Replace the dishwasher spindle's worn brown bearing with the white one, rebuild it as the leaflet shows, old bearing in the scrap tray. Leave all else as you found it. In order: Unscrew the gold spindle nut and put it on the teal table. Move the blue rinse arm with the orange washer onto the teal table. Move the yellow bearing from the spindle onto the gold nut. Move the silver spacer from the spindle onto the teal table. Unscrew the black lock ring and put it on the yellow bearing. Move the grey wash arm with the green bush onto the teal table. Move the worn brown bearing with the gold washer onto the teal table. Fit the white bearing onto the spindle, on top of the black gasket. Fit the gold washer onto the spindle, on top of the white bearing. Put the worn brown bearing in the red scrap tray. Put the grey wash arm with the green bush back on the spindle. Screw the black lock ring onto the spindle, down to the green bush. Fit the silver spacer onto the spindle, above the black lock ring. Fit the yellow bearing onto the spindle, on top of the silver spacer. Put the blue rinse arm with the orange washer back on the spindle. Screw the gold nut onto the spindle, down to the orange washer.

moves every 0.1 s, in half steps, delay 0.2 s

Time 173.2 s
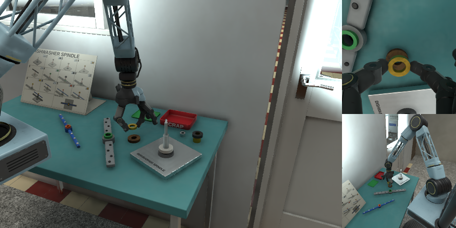C527 R460649519502600502581497559034t500470676i530597675m500528678r470594676e450484452

R559424443499492502500
R563428440499492502500
R565432439499492502500
R566436437500492500500
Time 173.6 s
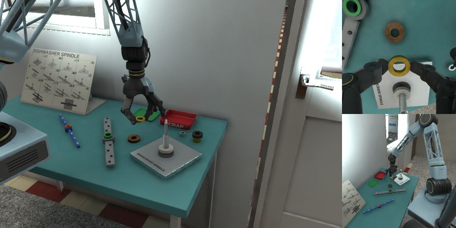C527 R471634508502600502578497562034t500470676i530595676m500528678r470594676e448477434

R566440437498492499500e484484430
R566446437498494499500
R559458443499496502500
R549472451499496502500
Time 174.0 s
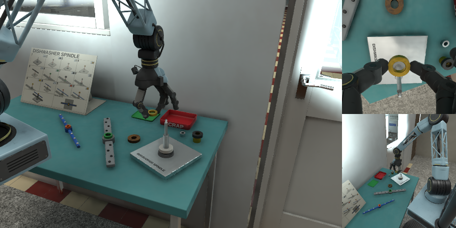C527 R483622497502600503575496566034t500470676i530595676m500528678r470594676e444472419

R534490467
R524506480
R511518489
R503520497
